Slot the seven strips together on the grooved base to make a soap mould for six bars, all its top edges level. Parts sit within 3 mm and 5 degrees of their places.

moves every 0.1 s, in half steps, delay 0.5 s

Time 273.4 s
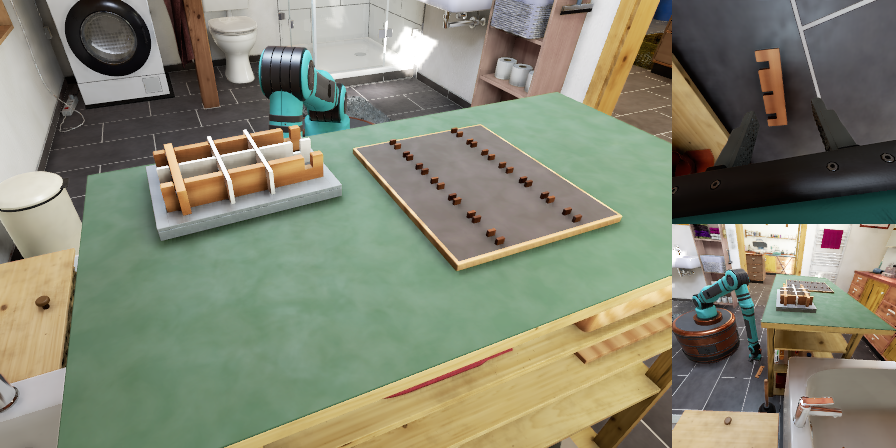C538 R469784479500600500475500597059

hold
hold
hold
hold
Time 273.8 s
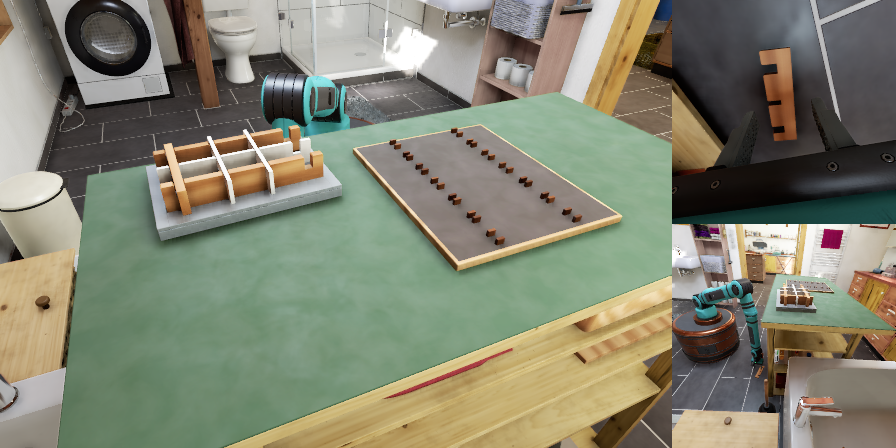C538 R470793476500600500475500597059

hold
R500496500
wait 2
R499510496500504500497
R500524494500510500500
R500546494500514500500
R499564496500516500500
R499576496498514500500
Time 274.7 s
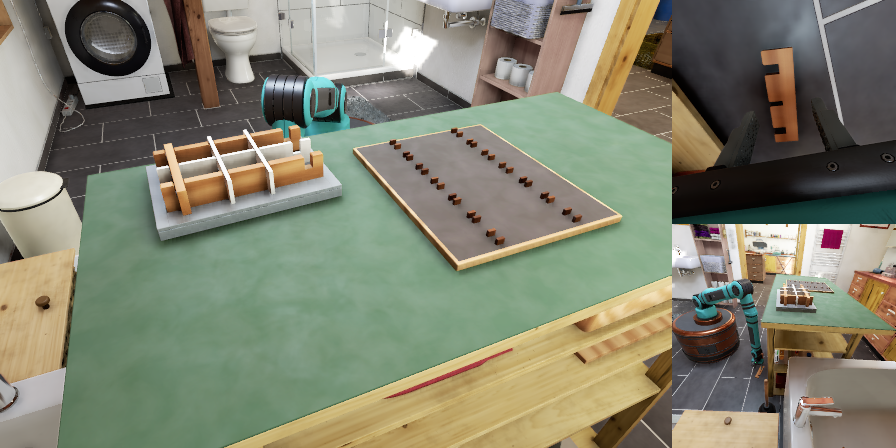C538 R470794476500600500475500597059

R500578498
R500566500
R500548500
R500526500
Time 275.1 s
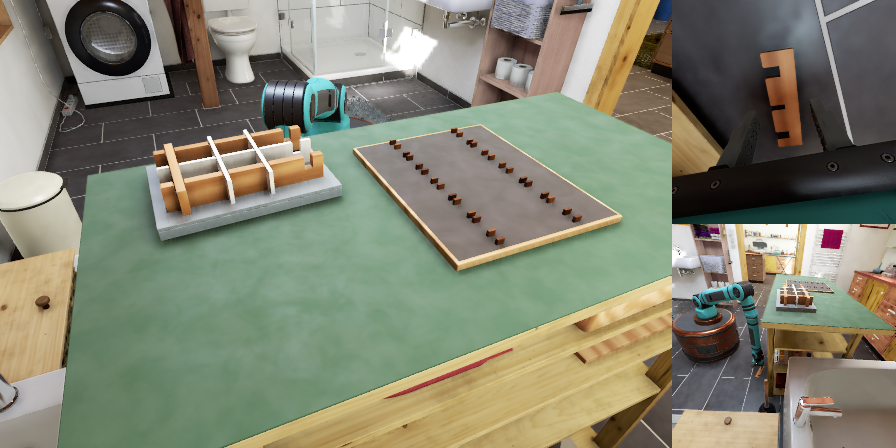C538 R470799475500600500480500598056

hold
hold
hold
hold
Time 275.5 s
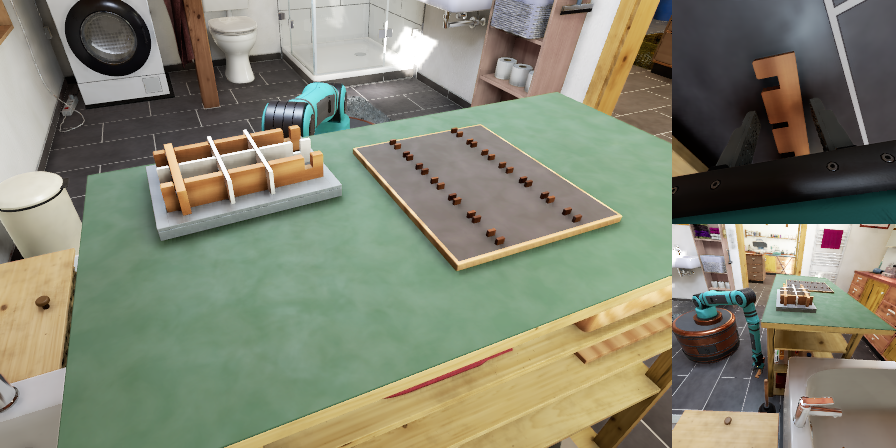C538 R469810475500600500484500599056

R500500500
R500502500500502500500
R500504500
R500506500
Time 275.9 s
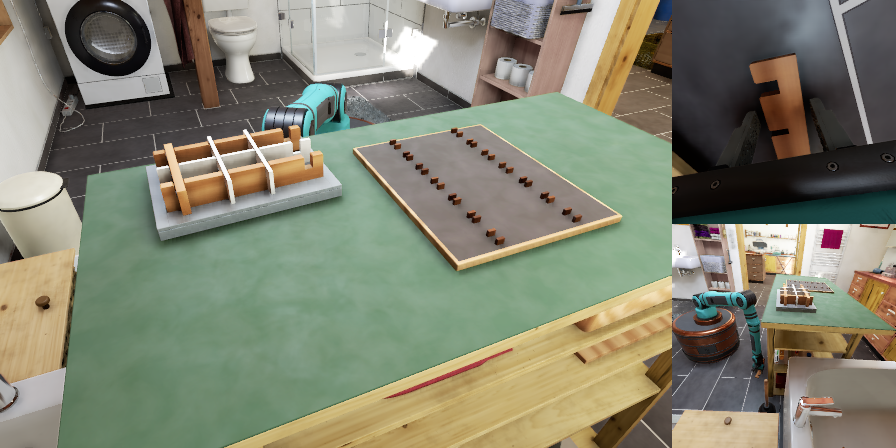C538 R469812475500600499484501599056

R500508502498502500500
R500508502
R500508502
R500508500
R500506500
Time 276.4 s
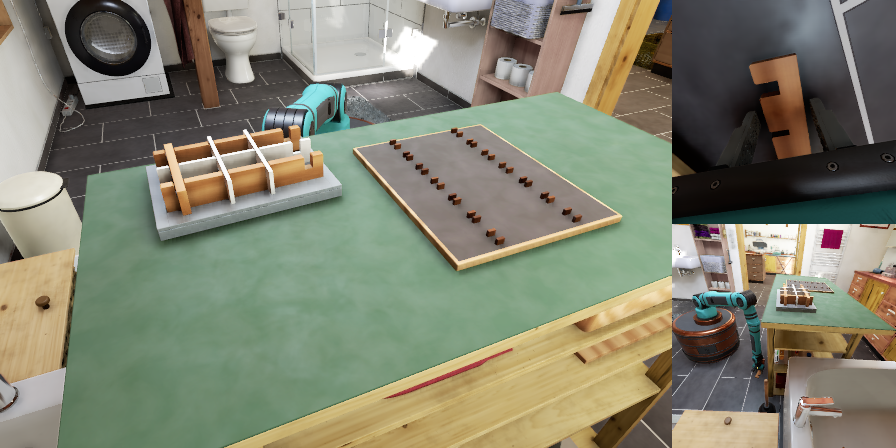C538 R469812474500600500485500599056

R500498500500500500500
hold
hold
hold
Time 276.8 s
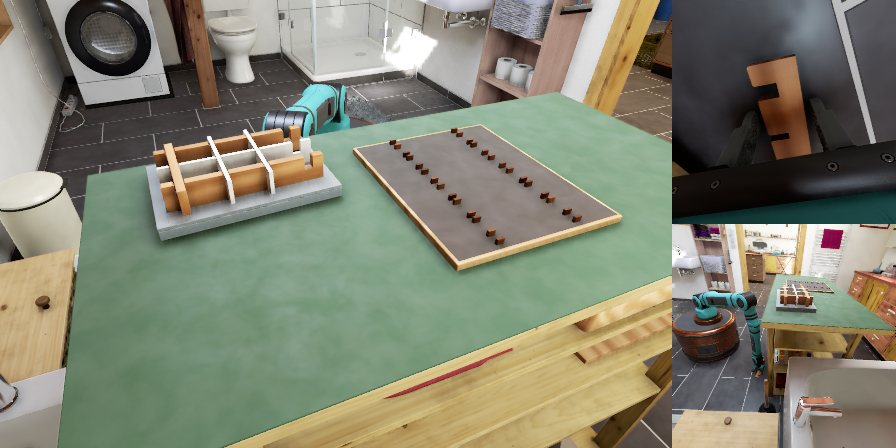C538 R469814475500600499486501599056

hold
hold
R500496500
hold
R500494500500500500460
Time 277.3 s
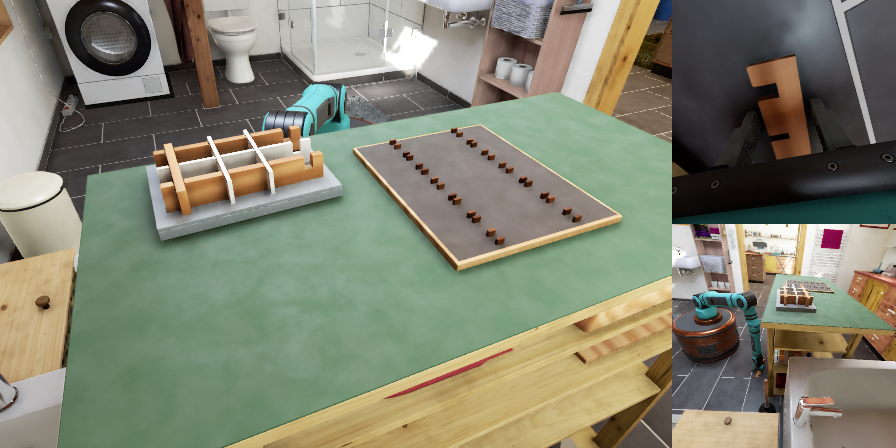C538 R469814475500600499486501599056

R500496500500500500460
R500496500500500500460
R500498500500500500490
R500498500500500500490
R500498502500500500490
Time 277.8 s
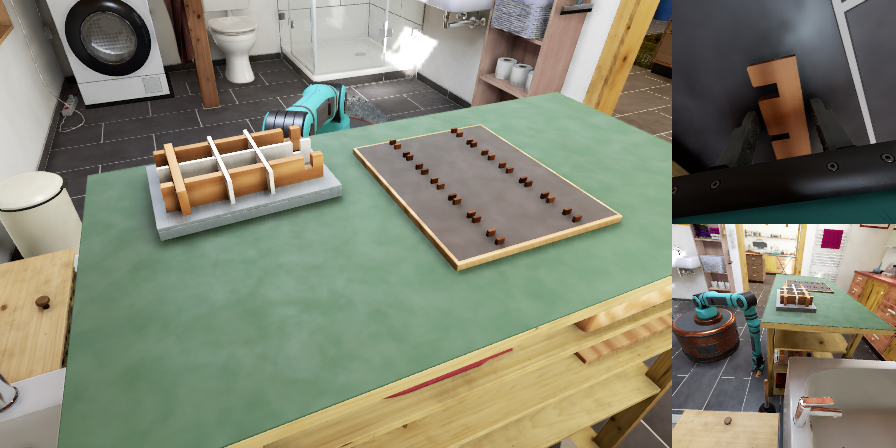C538 R469813474500600499486501599055

hold
R502496502
hold
hold
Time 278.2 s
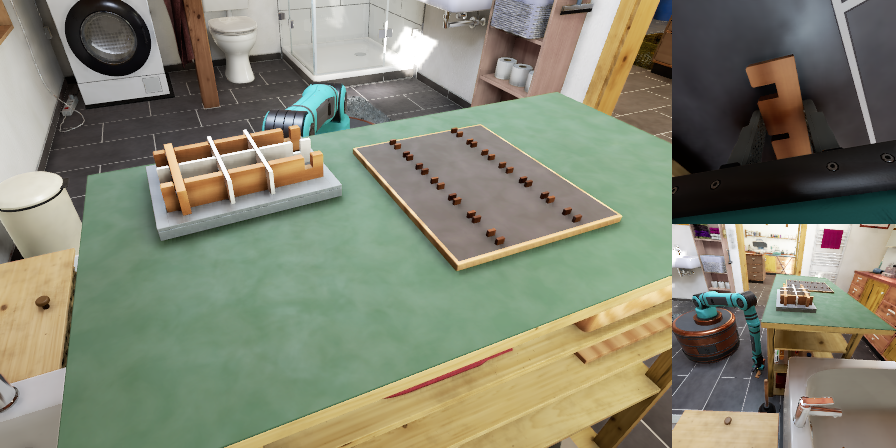C538 R469813474500600499486501599041

R500498500
hold
hold
hold
R499484506
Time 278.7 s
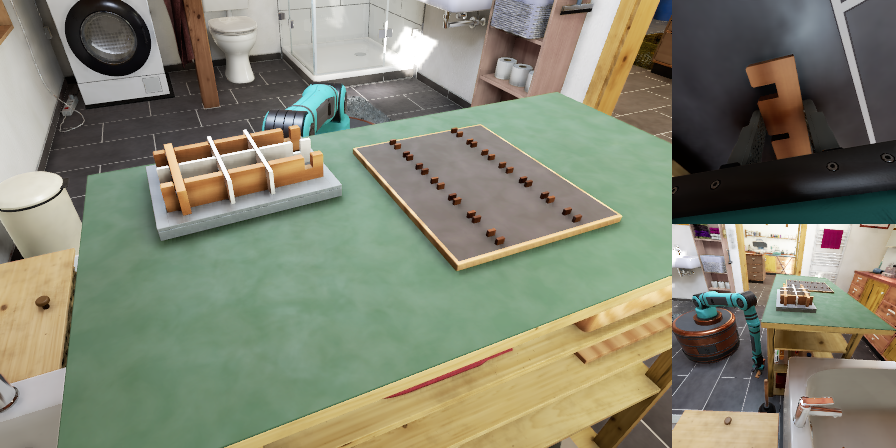C538 R470813475500600499486501599041

R496466512
R493436521
R491410531
R489384545
R488368557
R485358562
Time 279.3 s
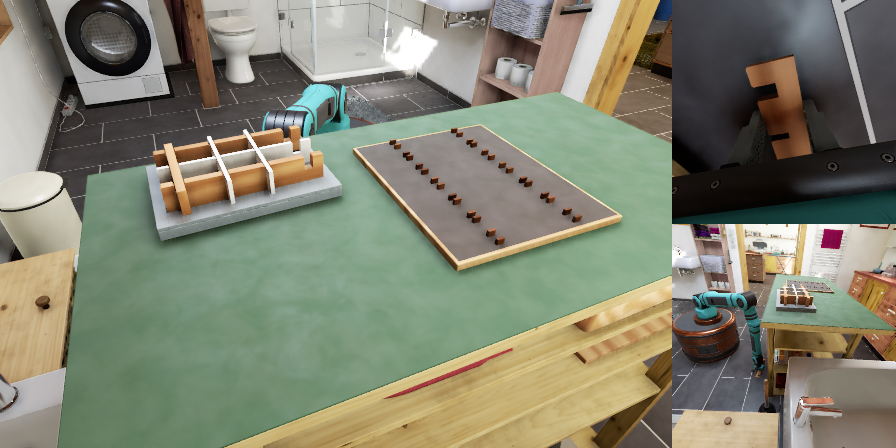C538 R469813475500600500486501599041

R485354564
R487352561
R490350553
R494346542500502500500
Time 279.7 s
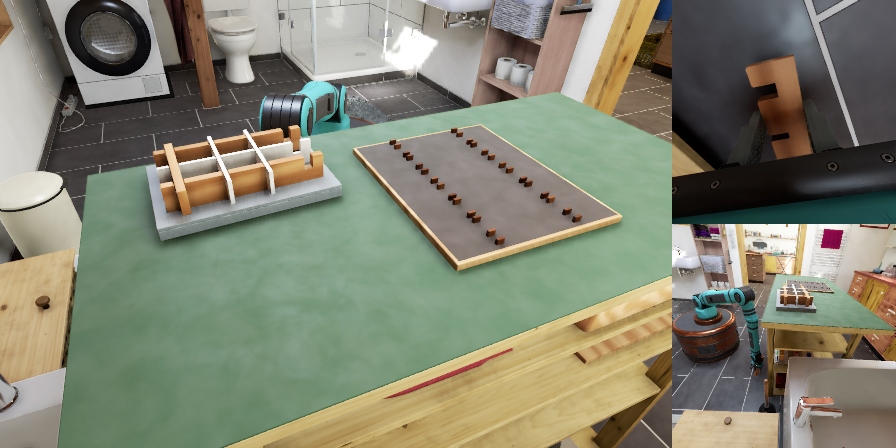C538 R468800479500600499486501599041

R497342532
R499340522500502500500
R499340518
R500340516
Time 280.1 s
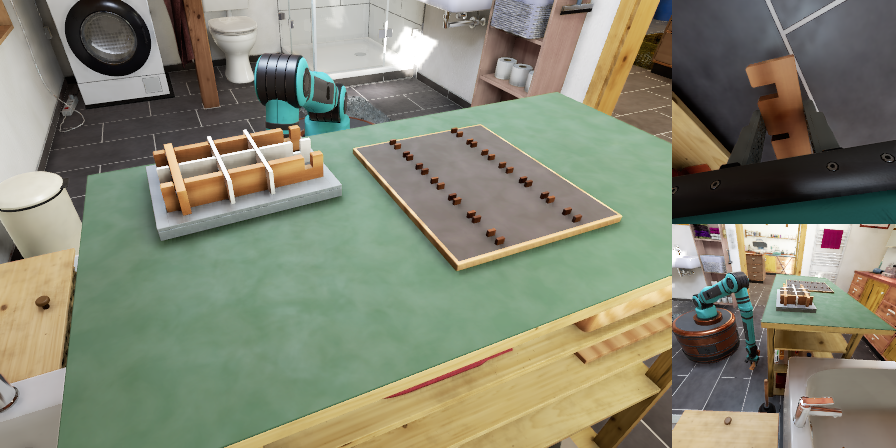C538 R466778488500600499486501599041

R500338514500502500500
R500338514
R500338514
R502338516502502500500
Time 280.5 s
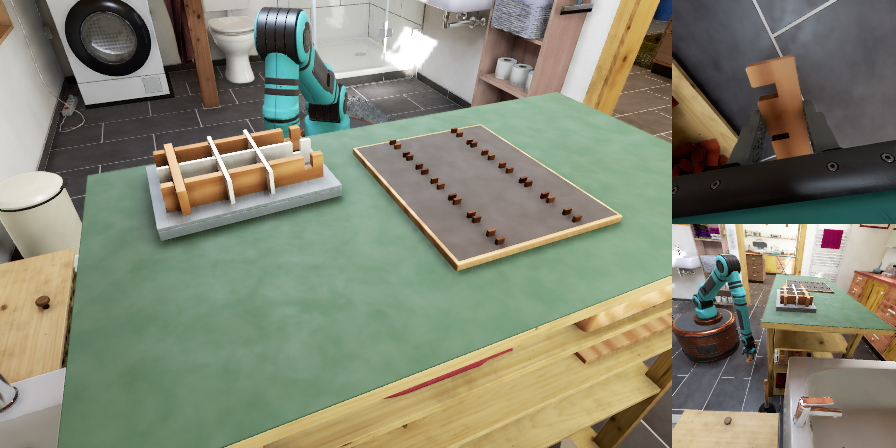C538 R465758493500600499486501599041

R502338514
R502338514502502500500
R500338516500502500500
R500340516
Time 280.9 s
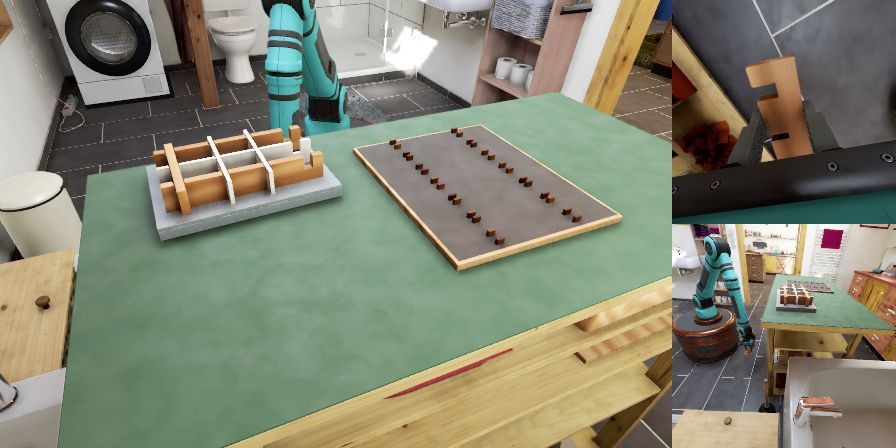C538 R465731495500600499487502599041

R500338514500504500500
R503340512500506500500
R503338508500508500500
R506338505500512500500
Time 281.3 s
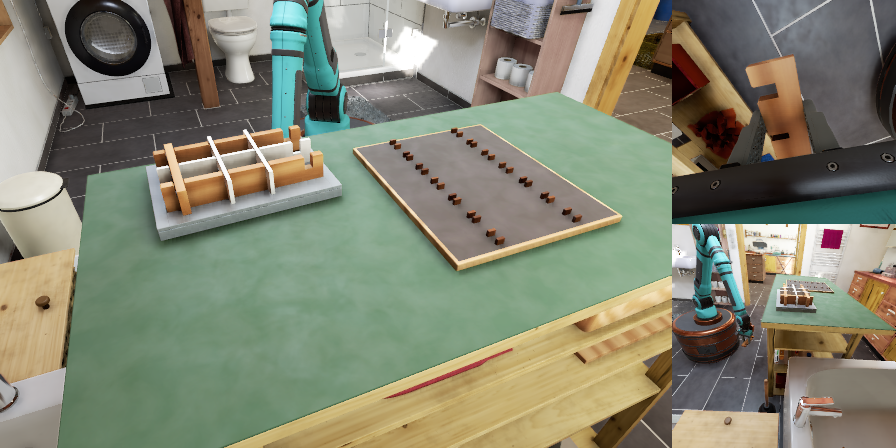C538 R465707497500600499488501599041

R506338499500516500500
R508338495502522500500
R509340490502524500500
R510340488500526500500
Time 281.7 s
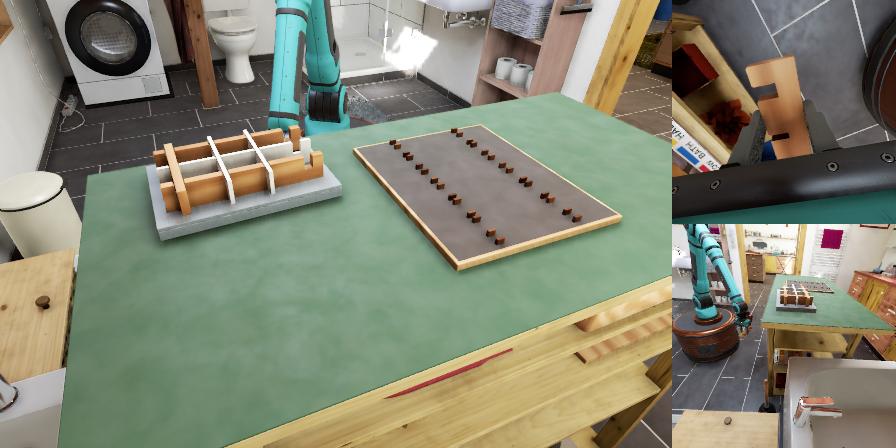C538 R465686499500600499490501599041

R510340488500528500500
R510338490500528500500
R509338489500528500500
R511338489500528500500
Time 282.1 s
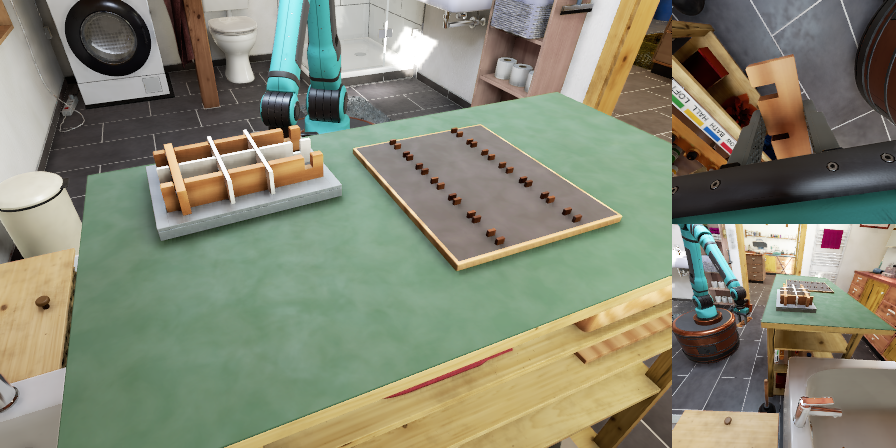C538 R466659499500600499499501600041

R510340488500528500500
R510340486500528500500
R510342481500528500500
R511350470500532500500
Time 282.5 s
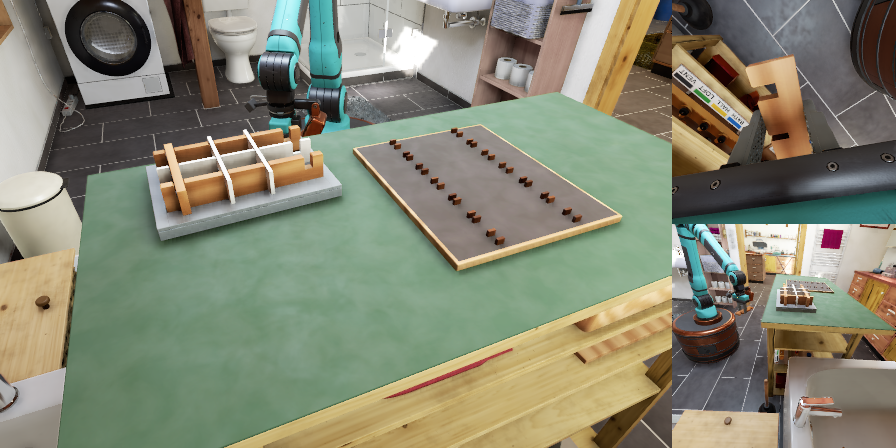C538 R468635497500600499513501599041

R511360455500536500500
R513376434500540500500
R515388414500546500500
R517396399500548500500
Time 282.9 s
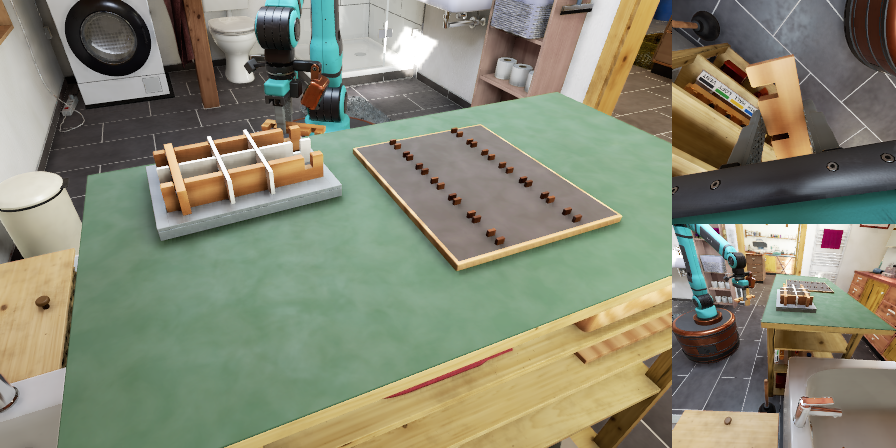C538 R469611495500600499527501596041

R518402390500552500500
R518410385500550500500
R518422381499550498500
R516440372499546498500
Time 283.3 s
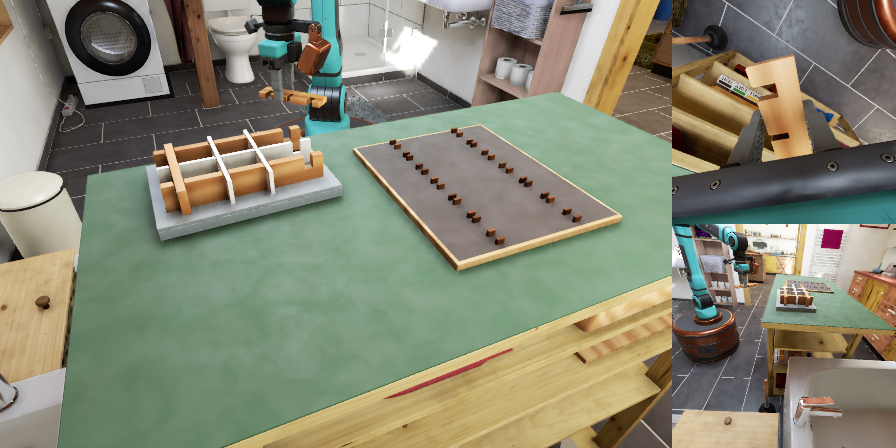C538 R471590488500600499545501590041

R515458365499544499500
R515478355500540500500
R514494348500538500500
R516506345500534500500
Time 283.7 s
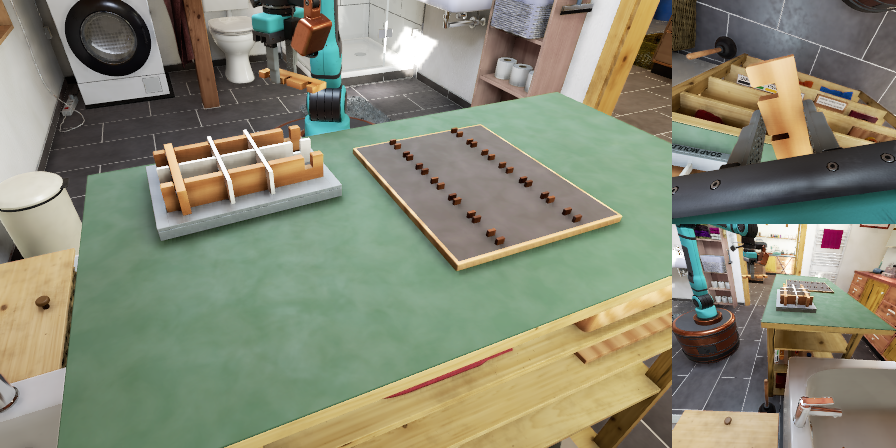C538 R473577474499600500564500577041

R517516348500530500500
R521526361497524501500
R524532378497518501500
R525534407
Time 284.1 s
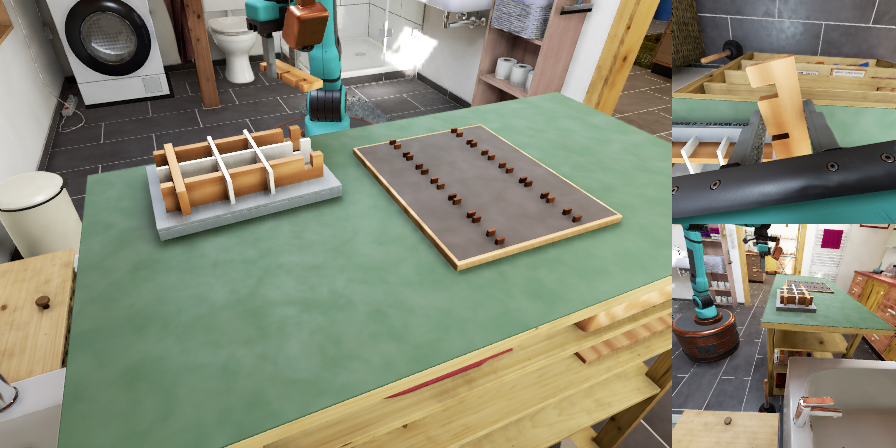C538 R476569451500600500582500558041

R520528434
R515518463
R508508482500500500500
hold
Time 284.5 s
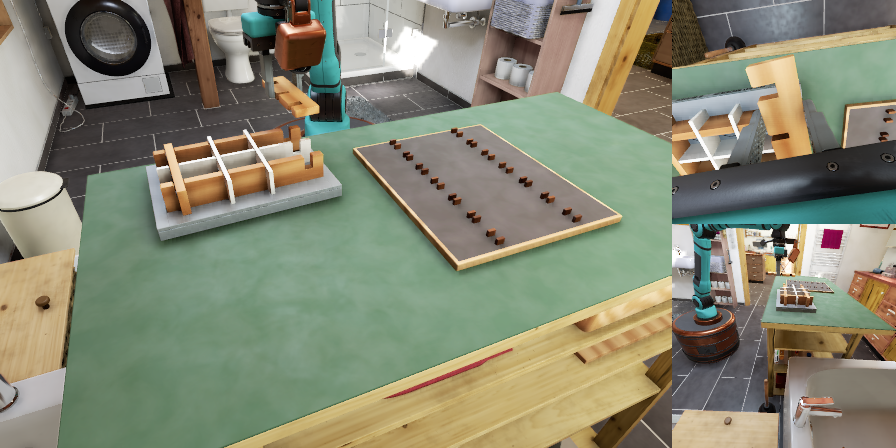C538 R478572428500600500590500544041

hold
hold
hold
hold
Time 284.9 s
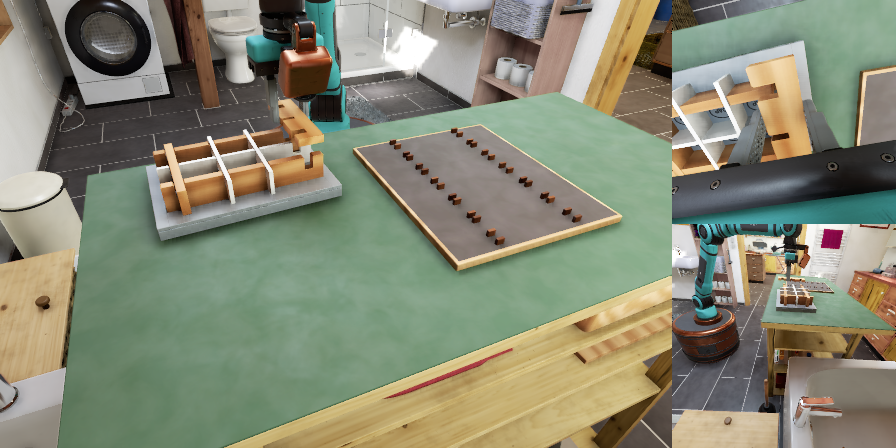C538 R481576418500600500591501541041

hold
R498498504
hold
hold
R500496504
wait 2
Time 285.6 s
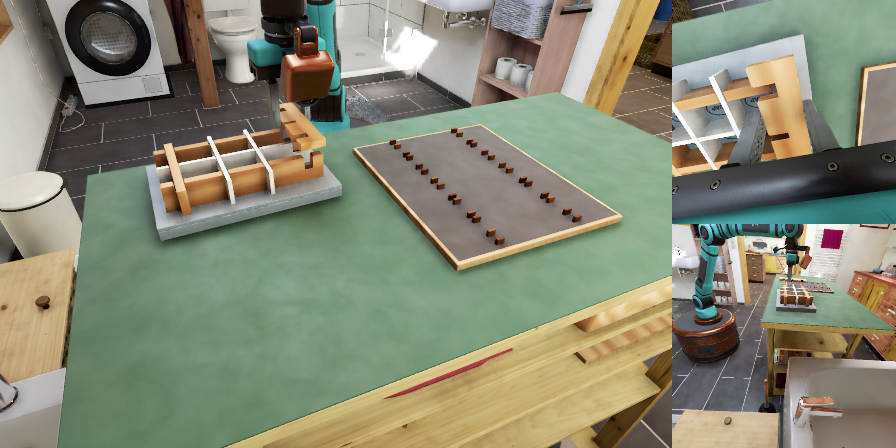C538 R482577417500600500591500541041

R501500503
R499504502
R499508502
R499512502
R501512503
R501512503
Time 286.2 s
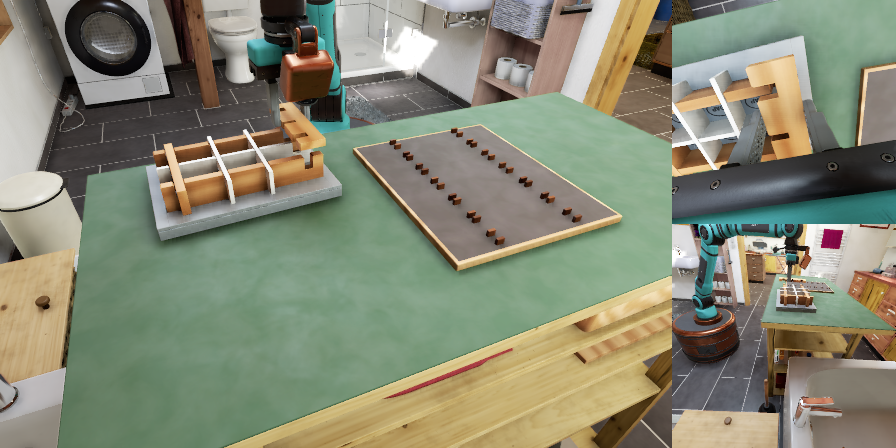C538 R481577418500600500591500541041

R501512503
R501510503
R499508502
R499506502
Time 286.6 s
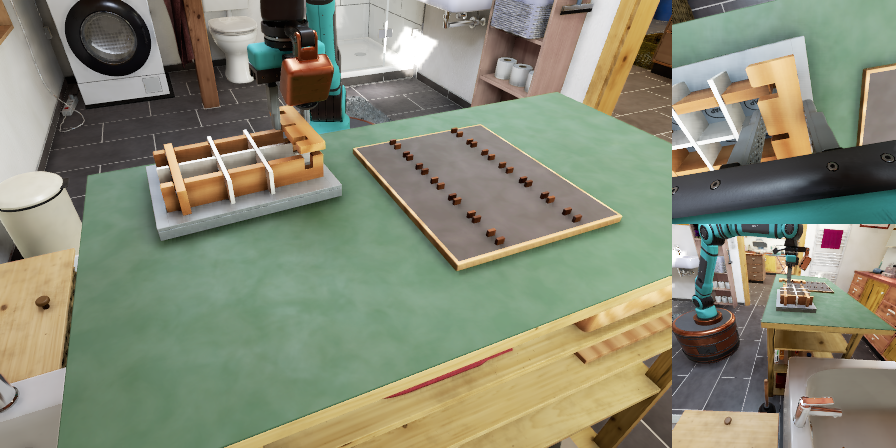C538 R481579418500600500591500541041

R499506502
hold
hold
hold
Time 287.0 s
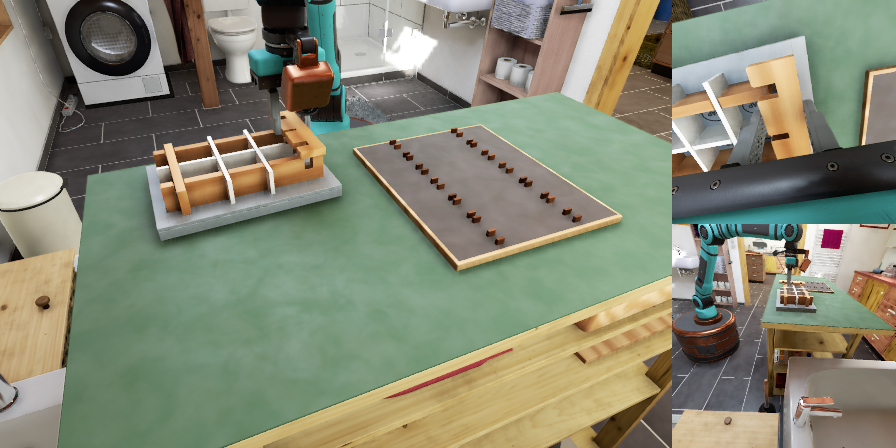C538 R481581418500600500591500541041

R501498503500500500511
hold
hold
hold
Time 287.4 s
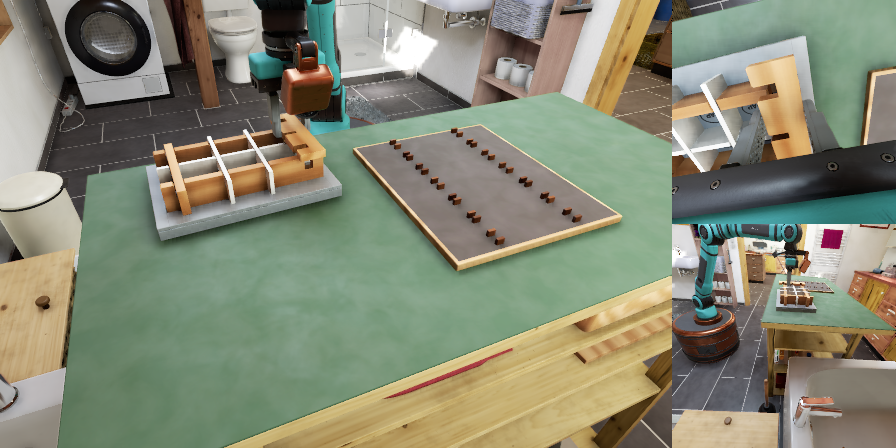C538 R481582418500600500591501541041

R499488502
R499480502
R499464502
R499452502
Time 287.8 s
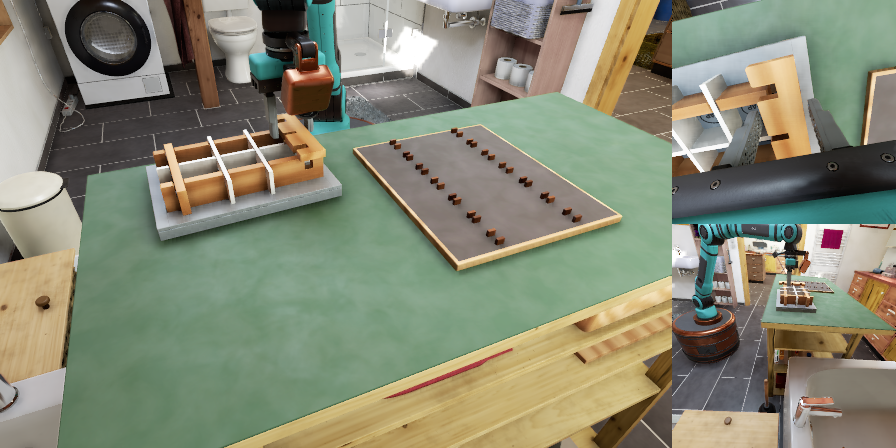C538 R481582418500600500591501541052

R501450503
R501454503
R501466503
R499476502
hold
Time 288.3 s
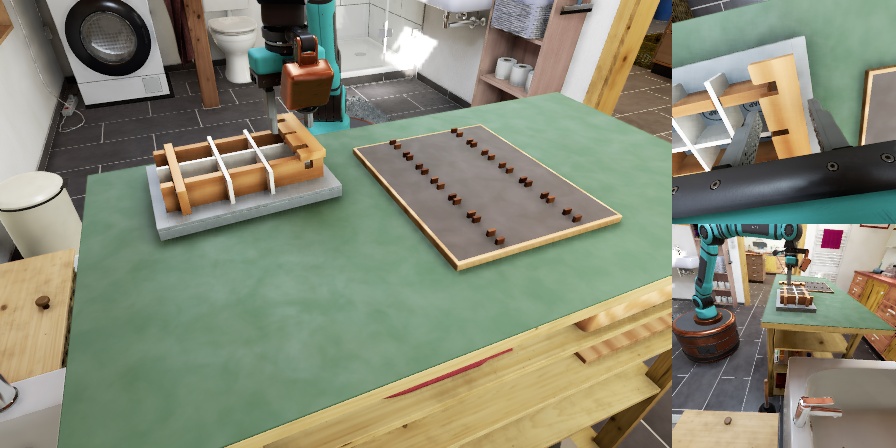C538 R481578418500600500591501541052

hold
hold
hold
R504496500498500504482
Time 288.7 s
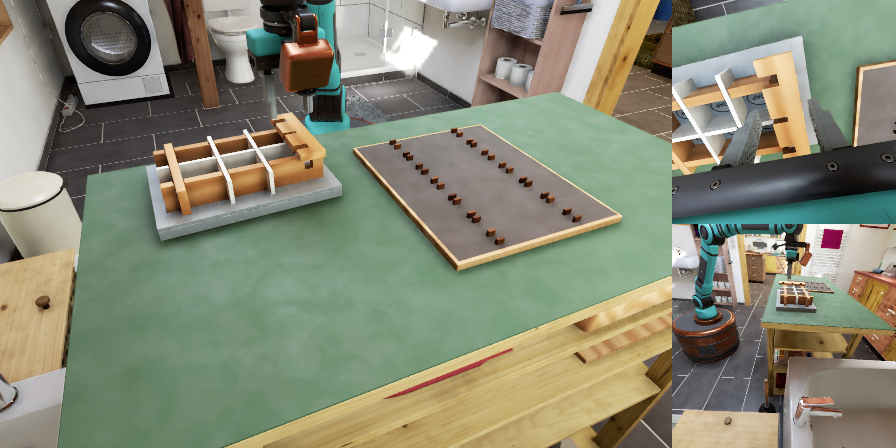C538 R481572418500600500591501541052

R510496498496500509500
R514496493493500516500
R515498491488500526500
R517498488484500535500
R519496487481500542500
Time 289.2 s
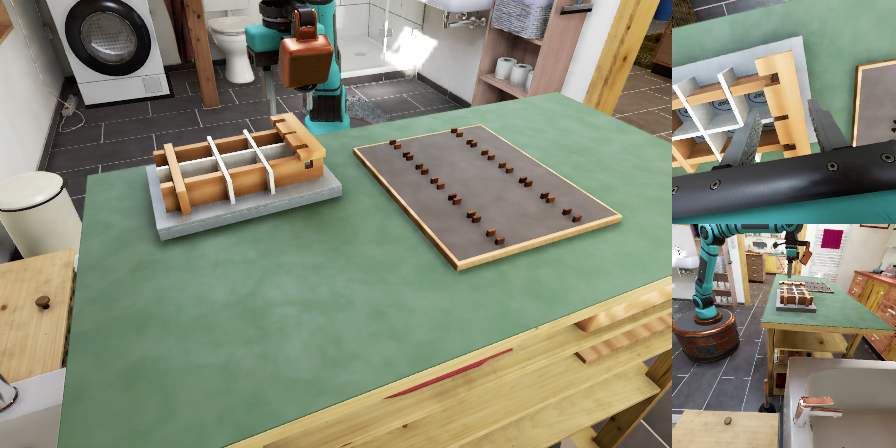C538 R481572418499600500591501541050

R520494485479500547500
R520492485478500549500
R517492486479500547500
R517490486479500547500
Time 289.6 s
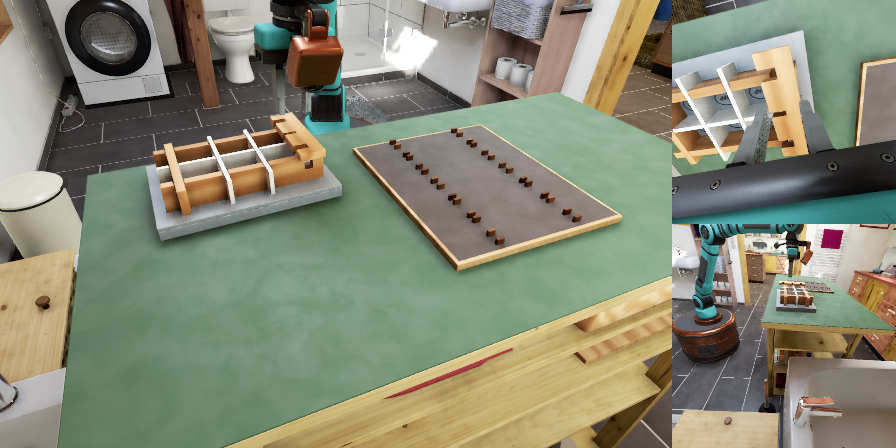C538 R483572416489599495591512541034

R517490486477500547500
R518492484477500547500
R520494485478500549500
R520494485478500549500
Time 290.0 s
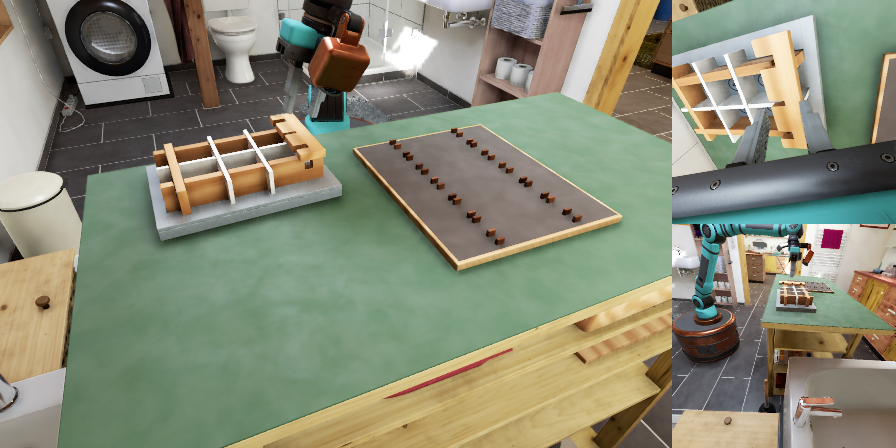C538 R486571414468594486586535538034

R521498487480500546500
R518500488482498540500
R514512493487498529500
R509522495491500520500
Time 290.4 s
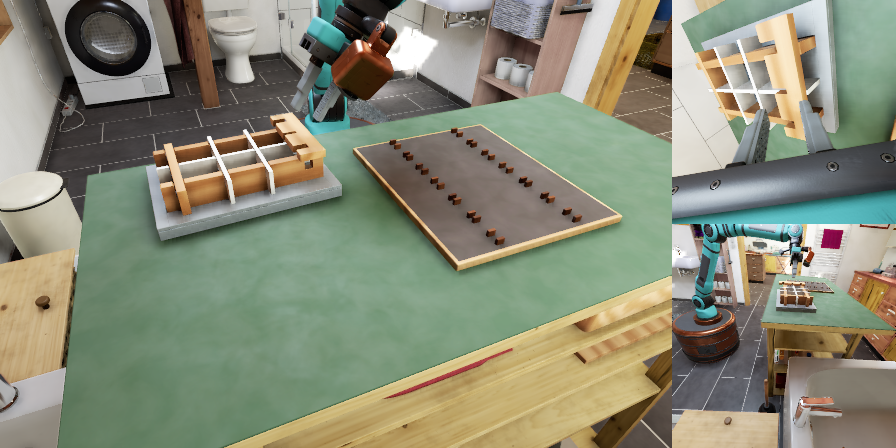C538 R489570411444579475572561532034

R505526498
R502520501
R499512502
hold
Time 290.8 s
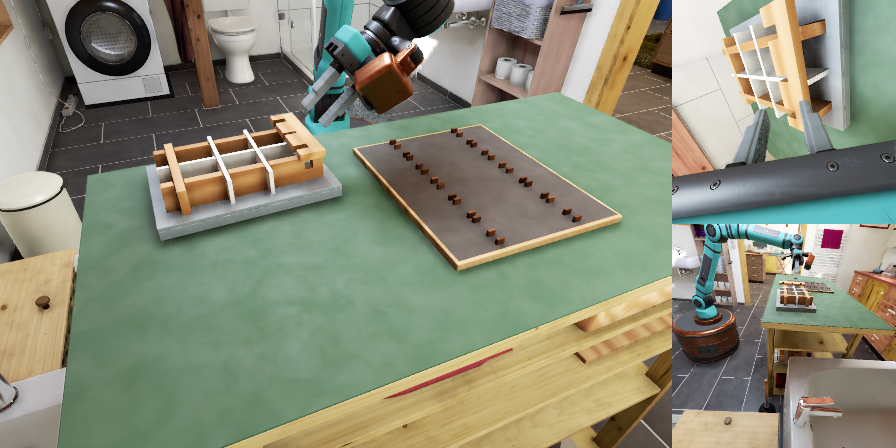C538 R492571409428562468557578525034

hold
hold
hold
hold
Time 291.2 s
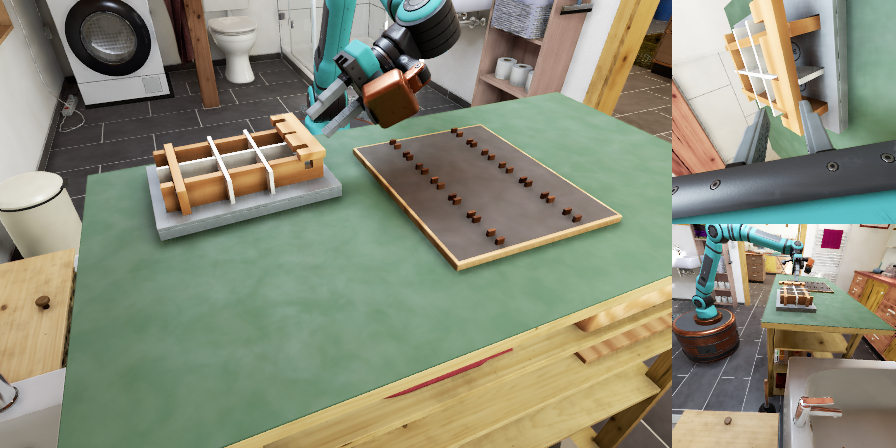C538 R493575409425558467553581524034

hold
R497496503
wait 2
R497500503
R496504500497498501500
R493508501
R491510500
R489510500
R490512498
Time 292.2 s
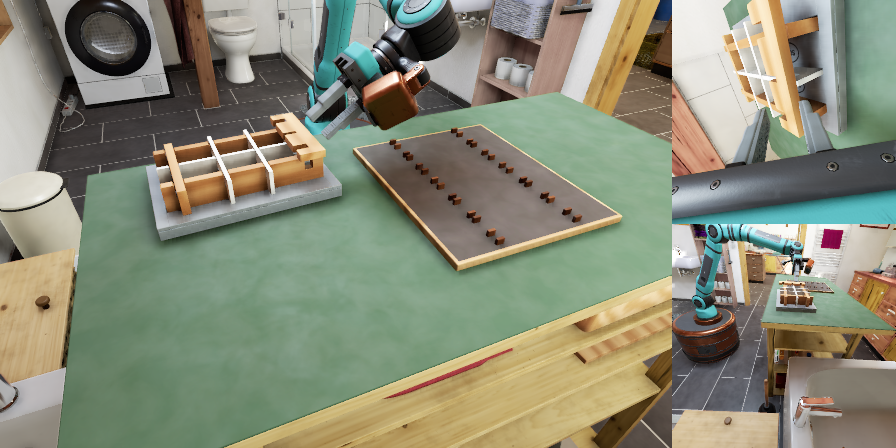C538 R493575409425558467553581524034

R490512498
R488510497
R488508497
R486506496
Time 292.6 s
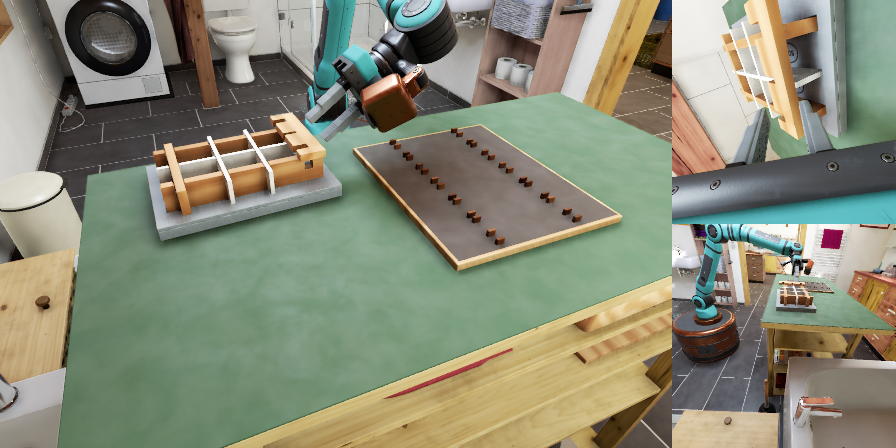C538 R492576408425557466552582523034

R486506496
R486506498
R486506498
R488506497
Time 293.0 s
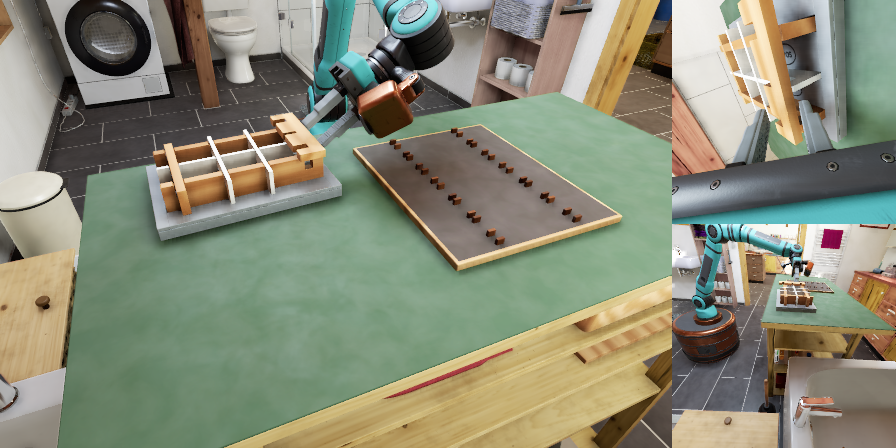C538 R491578408425557466552582523034

R488506497
R490504498
hold
hold
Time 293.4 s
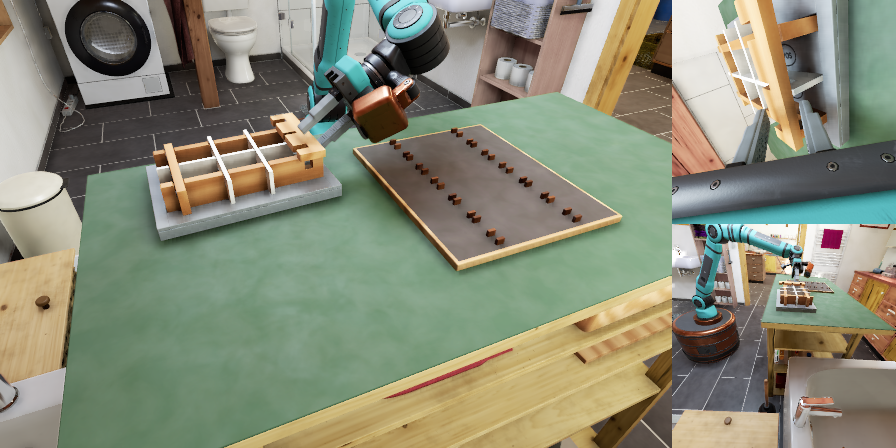C538 R489580407425557466552582523034

hold
hold
R497498501500500500497
R497498501500500500496
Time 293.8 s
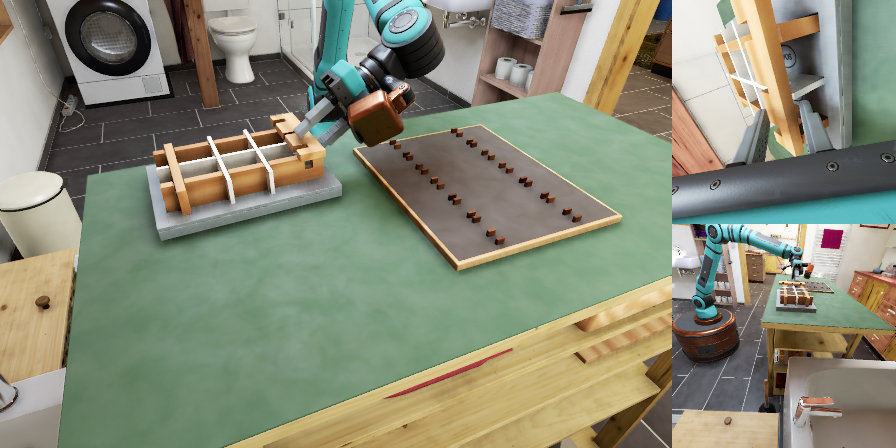C538 R487581406425557466552582523034

hold
R499496502500500500497
hold
R499496502500500500497
hold
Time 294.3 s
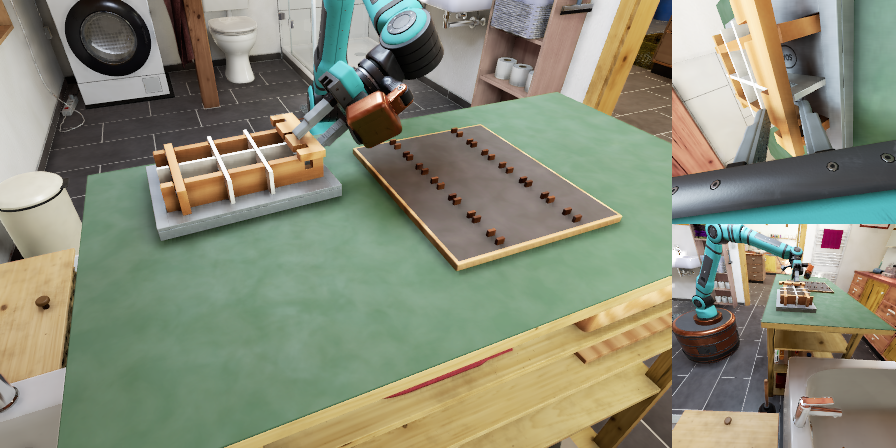C538 R487581406425557466552582523030

R499498502500500500497
hold
hold
R497500501503500493500
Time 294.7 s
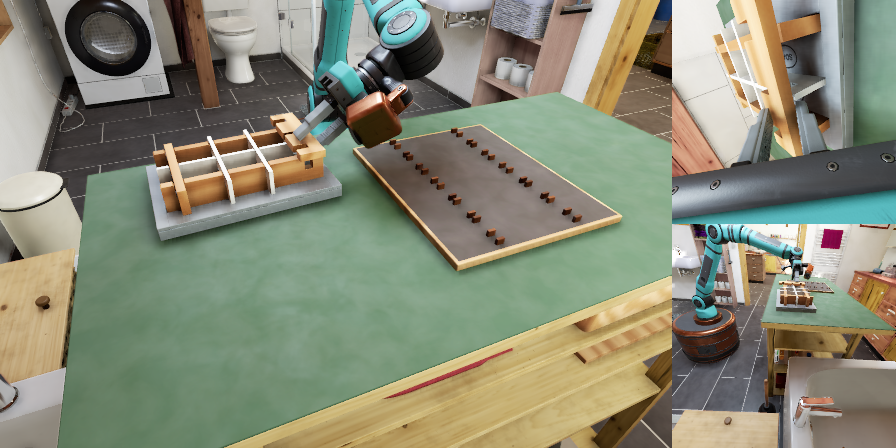C538 R487581406425557466552582523025

R497496501510500478500
R497494501516500463500
R495490502520500454500
R493490501522500451500
R494490499523500449500
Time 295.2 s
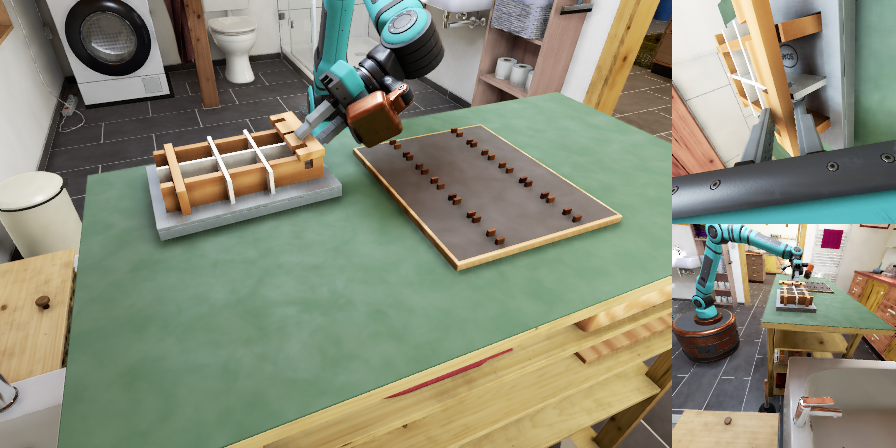C538 R487581406425557466552582523023

R494490499523500449500
R494492499521500448500
R494492499521500448500
R494492499521500448500
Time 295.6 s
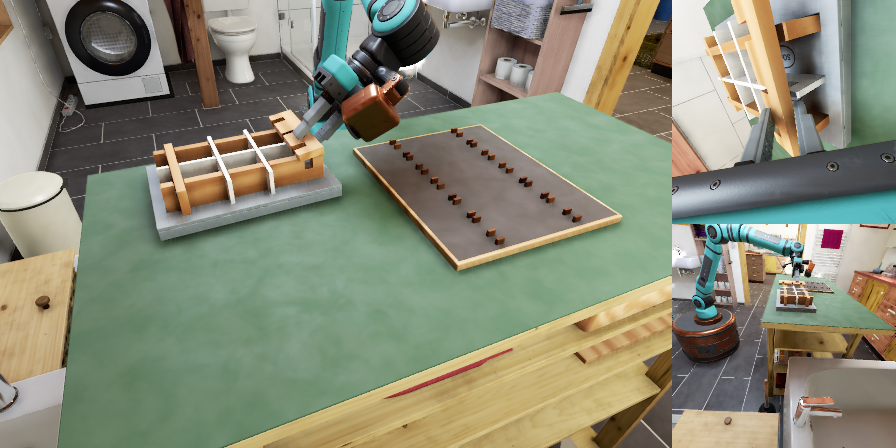C538 R487580406435570471564571529023

R492492499521500452500
R492492499518498460500
R492492499514498469500
R492492499510500478497
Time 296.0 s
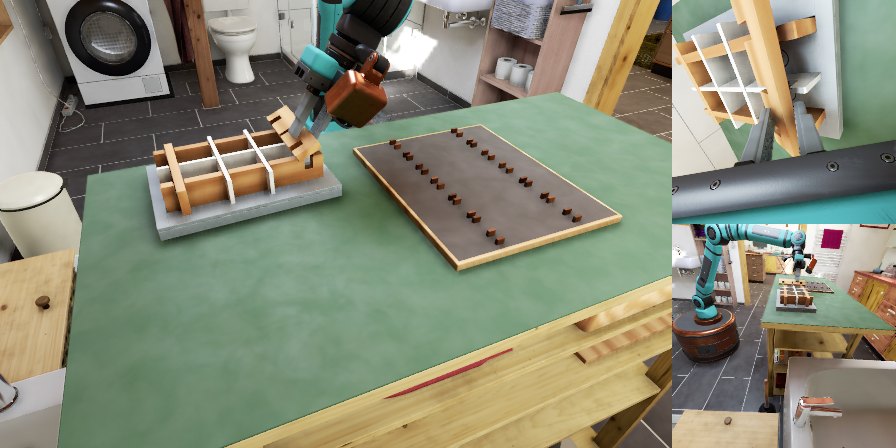C538 R486578406456587480580549535023

R492492499508500482500
R490492498507500485497
R490492498507500485500
R488492497506500487497
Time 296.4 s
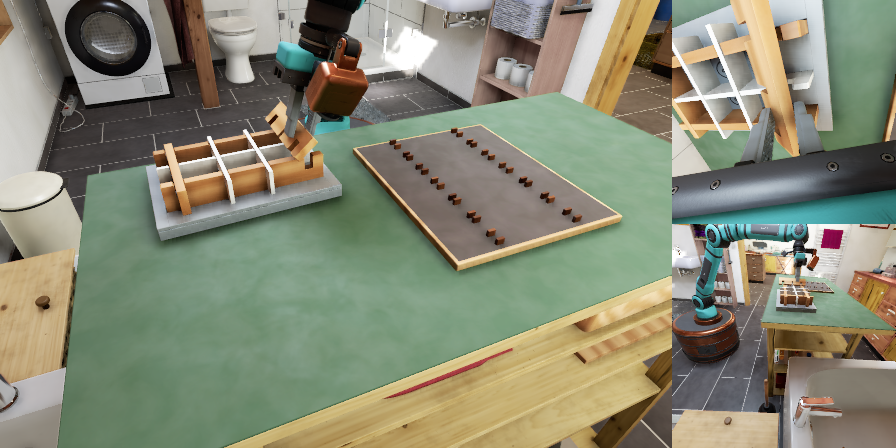C538 R485577405477597489588525539022

R488494497506500487500
R492496499503500493497
hold
hold
